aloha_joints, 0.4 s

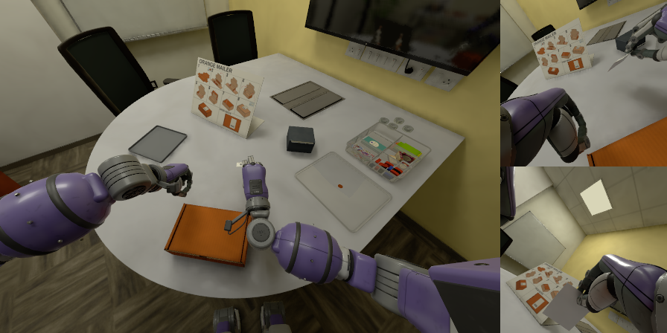R joints 32 25 -64 109 -75 -67 92, 473 -38 931, 86 -3 -50, 50 -1 86, 0, tips 15 42 123, 23 53 125, 7 53 125, -10 43 56. L joints 55 57 -57 124 37 -65 53, 426 160 894, -9 -9 -99, -98 19 7, 0, tips 17 -40 106, 19 -51 107, 7 -44 68, -10 -41 60. Torso joints 479. Base. Head -6 52. Camera 137 -8 1362, 61 -6 -79, -11 -99 0
[0.952, 1.003, -0.993, 2.159, 0.648, -1.135, 0.926, 0.00, 0.017, -0.040, 0.106, 0.019, -0.051, 0.107, 0.007, -0.044, 0.068, -0.010, -0.041, 0.060, 0.560, 0.444, -1.123, 1.894, -1.312, -1.174, 1.607, 0.00, 0.015, 0.042, 0.123, 0.023, 0.053, 0.125, 0.007, 0.053, 0.125, -0.010, 0.043, 0.056, 0.479, 0.000, 0.000, 0.000, -0.105, 0.908]

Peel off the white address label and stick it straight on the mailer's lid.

[0.952, 1.003, -0.993, 2.159, 0.648, -1.135, 0.926, 0.00, 0.017, -0.041, 0.105, 0.020, -0.050, 0.107, 0.007, -0.044, 0.068, -0.010, -0.041, 0.060, 0.536, 0.372, -1.174, 1.889, -1.364, -1.195, 1.570, 0.00, 0.016, 0.052, 0.120, 0.022, 0.048, 0.122, 0.006, 0.047, 0.122, -0.010, 0.043, 0.056, 0.479, 0.000, 0.000, 0.000, -0.105, 0.906]
